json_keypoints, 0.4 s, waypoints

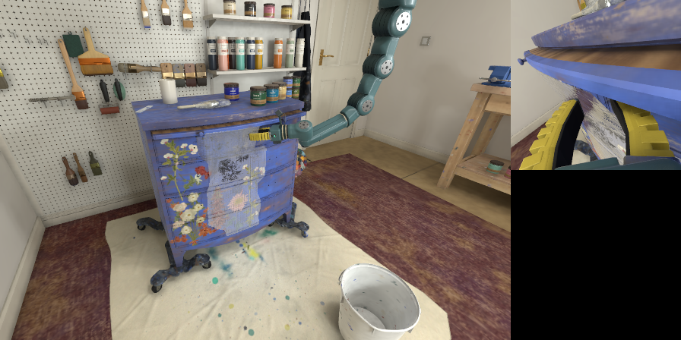R 503 -215 758, 73 -66 -17, -67 -74 0, 37. Base. Camera 1001 659 1119, -45 -76 -47, -86 51 1
{"arm": {"points": [415.0, -135.6, 778.2, 522.0, -193.6, 758.3, 483.6, -236.1, 758.2]}, "base": [0.0, 0.0, 0.000]}

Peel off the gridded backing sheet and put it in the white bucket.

{"arm": {"points": [414.7, -135.5, 778.8, 509.4, -207.0, 758.8, 495.7, -222.2, 758.8]}, "base": [-0.2, 0.0, 0.000]}
